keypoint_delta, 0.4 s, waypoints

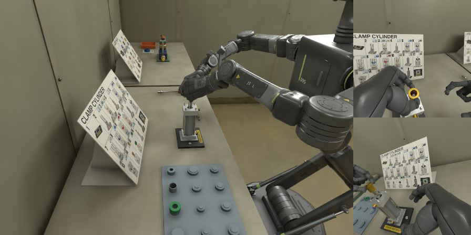R 88 469 972, 8 53 -85, -100 0 -9, 60, tips 15 10 125, 24 84 125, 7 85 125, -9 40 66, -21 39 59. L 66 396 818, -6 75 65, 100 0 9, 12, tips 15 -28 124, 15 -65 125, 6 -45 63, -10 -43 55, -22 -42 51. Base. Camera 614, 1 53 85, 100 -2 0

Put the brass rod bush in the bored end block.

R500500500505500500496500499t500500500i500500500m500500500r500500500l499500500 L500529500488501498512501500t501486496i502515496m500500500r500500500l501501500 B500500500
